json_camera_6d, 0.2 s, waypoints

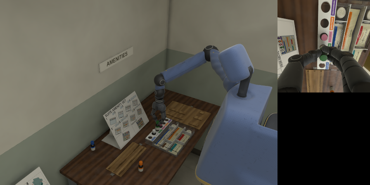R 156 226 2027, 0 88 47, 83 26 -49, 6, tips 0 -17 176, 15 3 175, -15 20 178. Base. Camera 1365, 0 -86 -52
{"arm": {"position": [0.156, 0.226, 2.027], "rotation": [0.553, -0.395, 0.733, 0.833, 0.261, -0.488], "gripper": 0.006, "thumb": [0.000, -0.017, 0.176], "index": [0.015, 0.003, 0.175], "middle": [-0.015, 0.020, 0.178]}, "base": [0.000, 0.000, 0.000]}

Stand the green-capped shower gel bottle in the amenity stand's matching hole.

{"arm": {"position": [0.156, 0.236, 2.033], "rotation": [0.553, -0.388, 0.737, 0.833, 0.255, -0.491], "gripper": 0.000, "thumb": [0.000, -0.011, 0.174], "index": [0.015, 0.003, 0.175], "middle": [-0.015, 0.009, 0.175]}, "base": [0.000, 0.000, 0.000]}
